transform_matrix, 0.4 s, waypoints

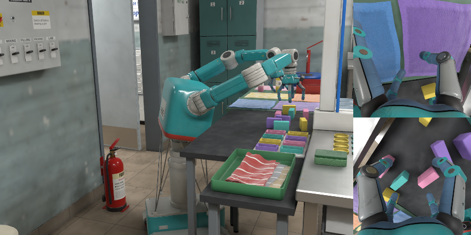R 524 -327 124, 7 -4 -100, -86 51 -8, 97, tips 0 -55 123, 56 0 124, 0 56 124, -55 0 123. L 612 42 111, 20 4 -98, 96 20 21, 43, tips 0 28 123, 97 0 108, 0 -29 123, -96 0 108. Base. Camera -311 -2134 509, 13 96 -24, 99 -14 -3
right matrix: -0.511 -0.856 0.074 0.524 -0.859 0.510 -0.036 -0.327 -0.007 -0.082 -0.997 0.124; gripper: 0.097; thumb: 0.000 -0.055 0.123; index: 0.056 0.000 0.124; middle: 0.000 0.056 0.124; ring: -0.055 0.000 0.123
left matrix: -0.203 0.958 0.201 0.612 0.979 0.198 0.043 0.042 0.002 0.205 -0.979 0.111; gripper: 0.043; thumb: 0.000 0.028 0.123; index: 0.097 0.000 0.108; middle: 0.000 -0.029 0.123; ring: -0.096 0.000 0.108
base: 0.000 0.000 0.000

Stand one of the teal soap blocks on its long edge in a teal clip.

right matrix: -0.734 -0.678 0.031 0.476 -0.679 0.734 -0.030 -0.391 -0.002 -0.043 -0.999 0.117; gripper: 0.084; thumb: 0.000 -0.047 0.123; index: 0.049 0.000 0.123; middle: 0.000 0.049 0.124; ring: -0.048 0.000 0.123
left matrix: -0.203 0.958 0.201 0.612 0.979 0.198 0.043 0.042 0.002 0.206 -0.979 0.111; middle: 0.000 -0.028 0.123; ring: -0.096 0.000 0.109
